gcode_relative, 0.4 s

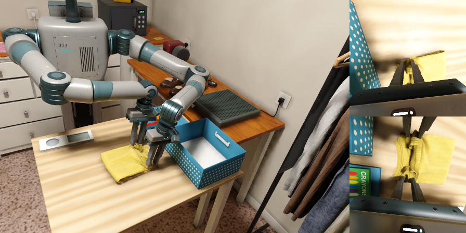R 497 199 36, 10 -19 -98, 19 -96 21, 24. L 641 231 37, -2 -22 -98, 21 -95 21, 24. Base. Camera 1313 -32 765, -74 37 -56, 37 92 12

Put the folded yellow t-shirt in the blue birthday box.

T1 G91 G1 X0.0 Y6.4 Z-1.1 A2.7 B0.3 C0.3 S24.3
T2 G91 G1 X-2.3 Y6.2 Z-0.1 A3.2 B0.7 C0.0 S23.6
